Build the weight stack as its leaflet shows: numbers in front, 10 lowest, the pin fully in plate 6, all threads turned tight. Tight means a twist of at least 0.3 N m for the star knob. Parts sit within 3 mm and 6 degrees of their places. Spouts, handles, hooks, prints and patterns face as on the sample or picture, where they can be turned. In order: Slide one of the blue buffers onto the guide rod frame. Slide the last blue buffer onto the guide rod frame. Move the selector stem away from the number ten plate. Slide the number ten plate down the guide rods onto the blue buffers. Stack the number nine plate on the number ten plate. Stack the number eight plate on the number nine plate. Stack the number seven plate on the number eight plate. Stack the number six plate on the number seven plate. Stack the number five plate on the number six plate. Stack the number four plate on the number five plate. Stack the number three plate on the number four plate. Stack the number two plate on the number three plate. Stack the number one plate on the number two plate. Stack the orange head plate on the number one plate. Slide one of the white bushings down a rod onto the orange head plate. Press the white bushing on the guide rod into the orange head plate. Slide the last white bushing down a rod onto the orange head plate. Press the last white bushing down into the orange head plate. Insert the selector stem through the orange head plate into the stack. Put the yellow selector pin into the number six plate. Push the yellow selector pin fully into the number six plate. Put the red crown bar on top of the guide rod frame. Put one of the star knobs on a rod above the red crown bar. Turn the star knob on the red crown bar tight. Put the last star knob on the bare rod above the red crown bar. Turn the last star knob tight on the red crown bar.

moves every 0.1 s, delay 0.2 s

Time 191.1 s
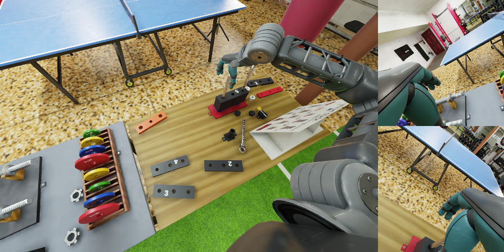C560 R537602366502600500464501593078t515500624i524593626m507593626r490540566e629569308 L380595235473592528565539434096t515512623i521394624m504394625r487393622e417584117 E455560

R467535464500501500500
R467535464
R467536464500501500500
R467536465
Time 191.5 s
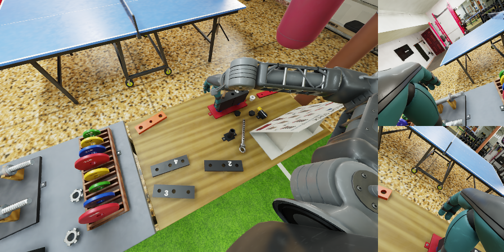C560 R523615351501600500465500594078t515500624i524593626m507593626r490540566e623567315 L380595235473592528565539434096t515512623i521394624m504394625r487393622e417584117 E455560

R468536465499501500500e458501530
R468535465e450503528
R467535465500501501500e445506526
R467536464500501501500e443511523
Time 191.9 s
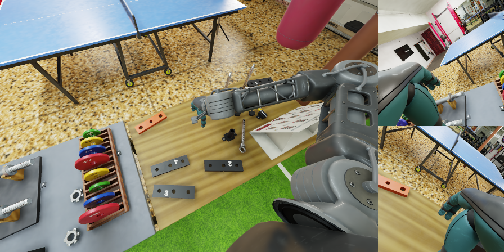C560 R510630336501600500466501594078t515500624i524593626m507593626r490540566e608568326 L380595235473592528565539434096t515512623i521394624m504394625r487393622e417584117 E455560

R468536464
R468536464500501500500
R467535465
R467535465500501500500e438524501
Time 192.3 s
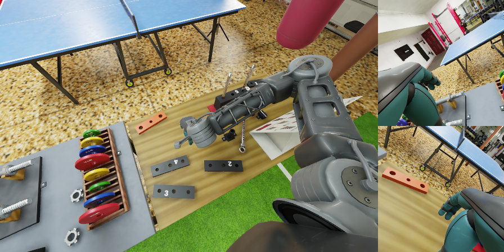C560 R496645322501600500467501594078t515500624i524593626m507593626r490540566e585572336 L380596235473592528565539434096t515512623i521394624m504394625r487393622e417584117 E455560

R468534466e442523496
R470533467500501501500e447524491
R476527473e460523489
R483520480
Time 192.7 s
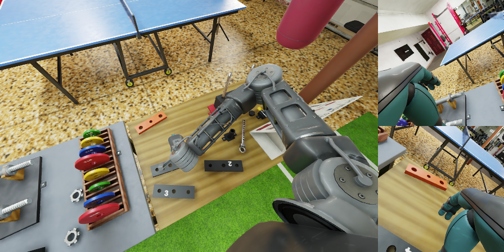C560 R485657309501600500468500595078t515500624i524593626m507593626r490540566e560582337 L380596235473592528565539434096t515512623i521394624m504394625r487393622e417584117 E455560

R491510490
hold
R500500500
hold
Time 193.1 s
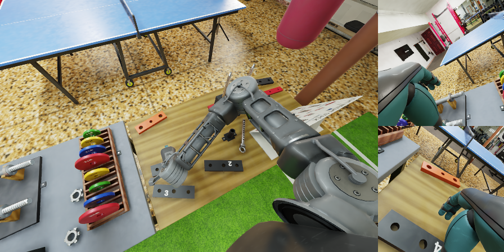C560 R475667299500600500469500595078t515500624i524593626m507593626r490540566e547589333 L380595235473592528565539434096t515512623i521394624m504394625r487393622e417584117 E455560

hold
hold
hold
R500501500
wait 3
